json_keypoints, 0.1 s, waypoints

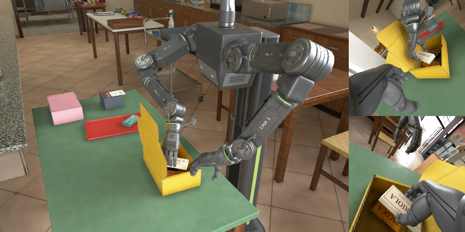R 330 191 99, 0 0 -100, 43 90 0, 40, tips 14 14 105, 18 67 106, 3 66 105, -10 65 102, -23 73 92. L 276 369 152, 13 -11 -99, -74 64 -17, 52, tips 13 -7 105, 18 -72 105, 3 -72 105, -10 -73 102, -23 -75 92. Base. Camera 611 1112 796, -26 -85 -46, -96 29 0
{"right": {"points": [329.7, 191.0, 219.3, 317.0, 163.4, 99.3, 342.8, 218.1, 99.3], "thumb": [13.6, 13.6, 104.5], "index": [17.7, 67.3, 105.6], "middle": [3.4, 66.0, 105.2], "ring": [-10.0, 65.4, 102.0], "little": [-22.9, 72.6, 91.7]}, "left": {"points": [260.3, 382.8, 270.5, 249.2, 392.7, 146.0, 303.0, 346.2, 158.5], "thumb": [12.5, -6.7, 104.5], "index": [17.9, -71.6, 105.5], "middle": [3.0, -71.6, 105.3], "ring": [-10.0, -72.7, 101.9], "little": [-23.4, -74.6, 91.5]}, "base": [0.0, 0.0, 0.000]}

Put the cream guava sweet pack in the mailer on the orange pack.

{"right": {"points": [329.9, 191.2, 179.3, 319.9, 169.8, 59.4, 339.9, 212.0, 59.2], "thumb": [12.6, 25.0, 102.7], "index": [17.6, 64.5, 105.3], "middle": [4.0, 60.2, 104.4], "ring": [-9.7, 62.7, 101.5], "little": [-23.0, 73.6, 91.7]}, "left": {"points": [260.7, 382.6, 270.5, 248.9, 393.0, 146.1, 303.1, 346.4, 158.2], "thumb": [12.6, -7.4, 104.5], "index": [17.8, -70.8, 105.5], "middle": [3.1, -70.9, 105.4], "ring": [-10.9, -72.1, 101.9], "little": [-23.3, -74.6, 91.5]}, "base": [0.2, -0.1, 0.000]}
